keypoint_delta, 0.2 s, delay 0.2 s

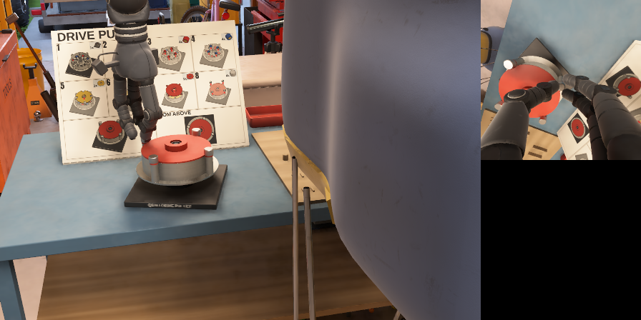R -204 416 1062, 1 100 0, -63 0 78, 4, tips 0 -14 177, 15 13 178, -15 13 178. Camera 534, -1 42 91, 100 2 0

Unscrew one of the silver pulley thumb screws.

R500501500498500504503500497t500500500i500495500m500495500
